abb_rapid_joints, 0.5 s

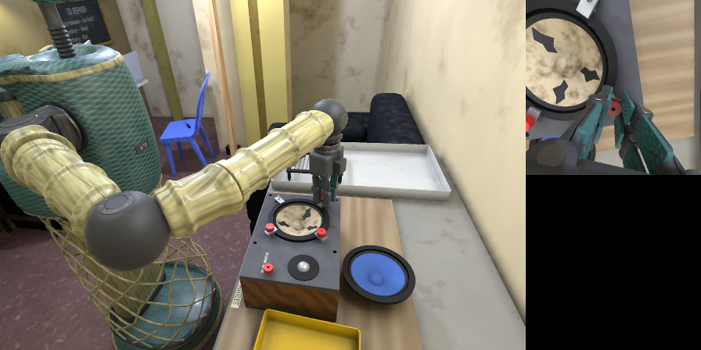R joints 91 28 91 93 -89 -91 -91, 780 -11 1036, 0 0 -100, 40 92 0, 15. Torso joints 702. Base. Camera 854 -664 1551, -30 78 -56, 95 31 -8
MoveAbsJ [91.0,27.7,90.6,93.2,-89.1,-91.3,-91.0], vmax, fine, tool0;
g_MoveTo 15.3;
Set_torso [702.1];
Set_base [0.0,0.0,0.0];

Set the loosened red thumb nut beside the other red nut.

MoveAbsJ [91.1,27.7,90.9,93.3,-89.1,-91.5,-148.8], vmax, fine, tool0;
g_MoveTo 0.0;
